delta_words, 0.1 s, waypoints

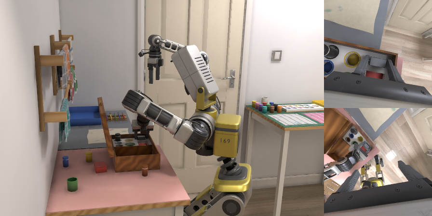R -35 339 1902, 0 100 0, 27 0 96, 110. L -102 645 1842, -11 84 53, 98 -1 21, 48. Base. Camera 716, 0 25 97, 100 -2 0

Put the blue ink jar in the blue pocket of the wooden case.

R right 0 L up 10 near 5 tipleft 1 B500500500
